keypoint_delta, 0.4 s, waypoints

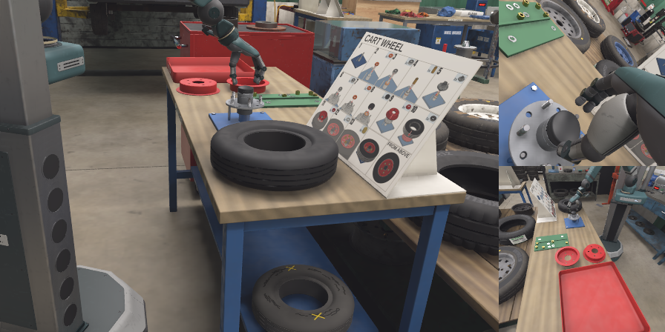R 4 313 1446, 4 100 0, 93 -4 36, 56, tips 15 12 124, 23 83 126, 6 83 125. Base. Camera 1261, 2 39 92, 100 -5 0

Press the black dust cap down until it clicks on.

R501498500503499502495500499t500506500i500494500m500494500 B500500500
